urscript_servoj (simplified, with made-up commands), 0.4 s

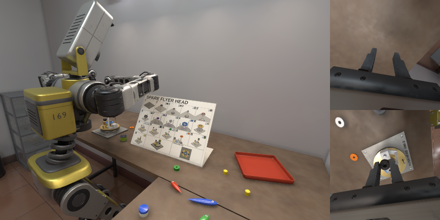R joints 97 -12 -92 89 -84 87 -164, 304 145 128, 0 0 -100, -99 11 0, 23. L joints 107 85 -101 90 -89 96 -157, 380 514 147, 0 0 -100, -32 95 0, 40. Torso joints 362. Base. Camera -273 -723 453, 75 60 -28, 63 -78 1
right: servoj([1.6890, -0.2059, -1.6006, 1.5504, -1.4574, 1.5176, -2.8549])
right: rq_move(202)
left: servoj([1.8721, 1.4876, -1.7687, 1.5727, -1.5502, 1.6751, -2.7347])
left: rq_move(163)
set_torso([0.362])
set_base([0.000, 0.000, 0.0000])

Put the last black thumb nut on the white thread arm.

right: servoj([1.6676, -0.2054, -1.6256, 1.5527, -1.4782, 1.4968, -2.8533])
right: rq_move(254)
set_base([0.000, 0.000, 0.0002])
